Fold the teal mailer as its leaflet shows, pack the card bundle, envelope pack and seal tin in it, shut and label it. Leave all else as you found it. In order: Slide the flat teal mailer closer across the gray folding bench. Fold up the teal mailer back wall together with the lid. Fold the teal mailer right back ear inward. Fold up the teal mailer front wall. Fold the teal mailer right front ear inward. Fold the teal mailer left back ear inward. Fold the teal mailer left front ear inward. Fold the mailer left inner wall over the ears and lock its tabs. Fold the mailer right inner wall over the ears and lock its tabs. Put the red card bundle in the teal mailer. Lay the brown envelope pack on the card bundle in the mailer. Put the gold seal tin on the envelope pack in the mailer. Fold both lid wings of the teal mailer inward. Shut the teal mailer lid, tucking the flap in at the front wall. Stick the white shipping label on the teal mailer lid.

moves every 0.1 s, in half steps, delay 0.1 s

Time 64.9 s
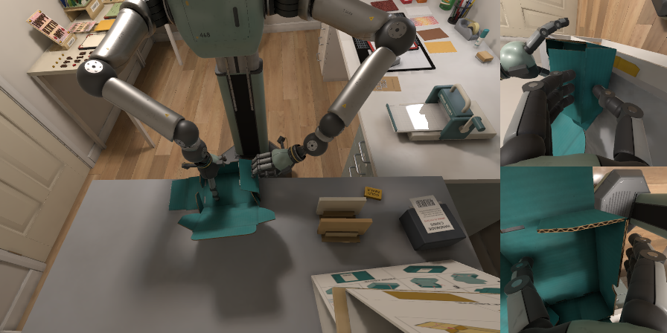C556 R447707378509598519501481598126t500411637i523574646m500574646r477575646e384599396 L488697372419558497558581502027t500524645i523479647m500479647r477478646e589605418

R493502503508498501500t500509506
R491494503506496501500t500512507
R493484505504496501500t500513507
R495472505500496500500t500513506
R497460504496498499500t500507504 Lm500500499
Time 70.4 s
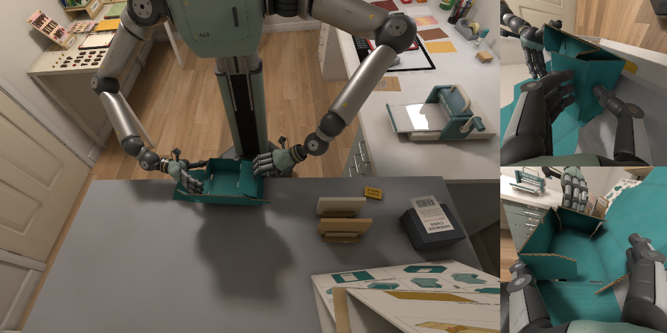C556 R439697374595516473480466408126t500409636i523575646m500575646r477577645e341646455 L489696371420560496560580502028t500524644i523477647m500478647r477479646e589604418

R518494491505514493500t500519510i500497501m500497501r500496502
Rt500518510r500496502 Li500502500
hold
hold
L488506512t500501501i500504499
L490506511501504504500
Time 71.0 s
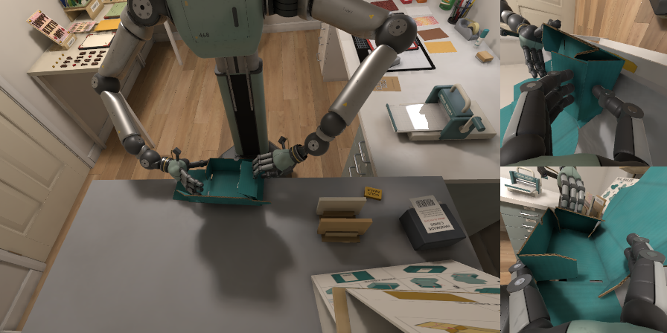C556 R439697373594516471477467408126t500409636i523572647m500572647r477581643e341646457 L490696371420560496560580502027t500523644i523476647m500478647r477478646e589603418

L497506510501506504500t500501502
L501506506501508504500i500504499
L503506505502510502500i500505499
L503506505502510502500
Rt500515508r500492503 L501506506502508502500
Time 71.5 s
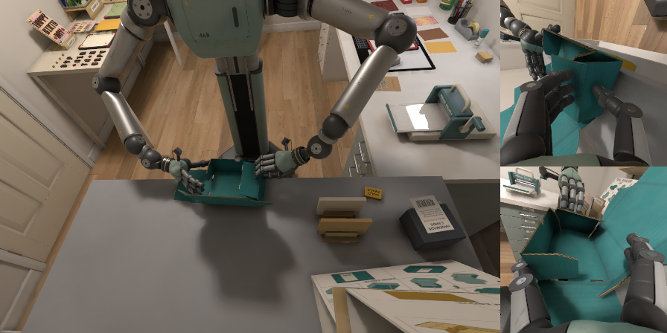C556 R440697373594515470476467408126t500412638i523572647m500572647r477581643e342647457 L491696370420560501560580499028t500524646i523476647m500478647r477478646e588603417

Rt500514507 L501506506
Rt500513507 L499506506500504502500t500501500i500506499
hold
Rr500493503
Li500507499
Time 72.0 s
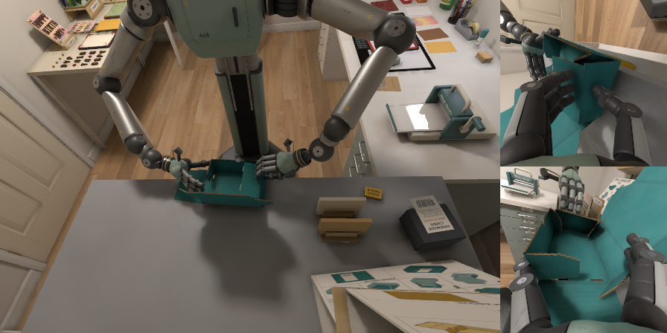C556 R440697373594515469475467409126t500414639i523572647m500572647r477579644e342647458 L492696370419559503559581497028t500523645i523477647m500478647r477478646e587603416

hold
Rt500512506
hold
Rt500511506 Lt500502500
Rr500493503 Li500507498
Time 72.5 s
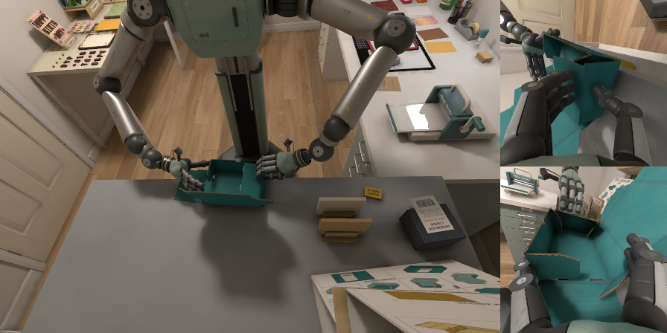C556 R440697373594515469475467409126t500414639i523572647m500572647r477579644e342647458 L492696370419559503559581497028t500523645i523477647m500478647r477478646e587603416

hold
Lt500501500
hold
hold
hold
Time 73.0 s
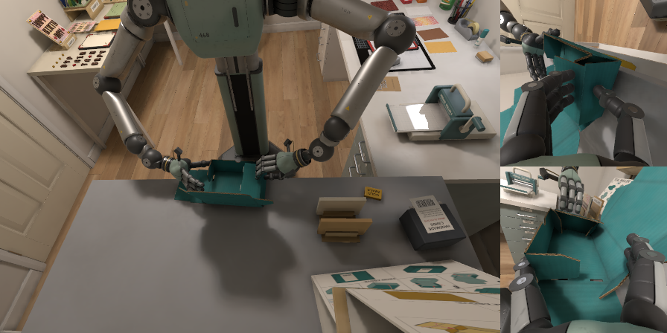C556 R440697373594515469475467409126t500414639i523572647m500572647r477578644e342647458 L492696370419559503559581497029t500524645i523478647m500478647r477478646e587603416

Rr500493503
hold
L499504508
L499504506
L501504504t500500501i500505499
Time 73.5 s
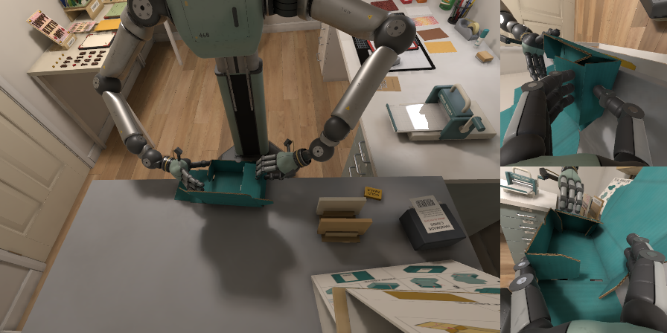C556 R440697373594515469475467409126t500414639i523572647m500572647r477578645e342647458 L492696370419559503559581497029t500524645i523478646m500478647r477478646e587603416

L506504503502504502500
L508504501
Rr500495502 L506504499500504500500
L506504501
L506504503500502500500
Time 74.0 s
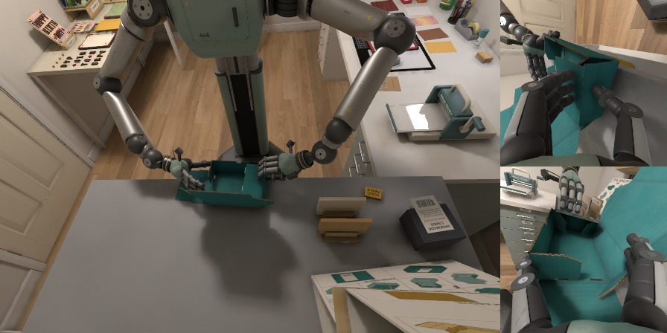C556 R441697373594515468474468409126t500416641i523572647m500572647r477577645e342647458 L494696369419559506559581496028t500524645i523478647m500478647r477478646e587603416

Rm500501500r500496502 L504504503500502500500
Ri500501500
Rt500507503i500500501r500499500
Ri500501500 Lt500499499i500503499
Rt500504502 Li500502499
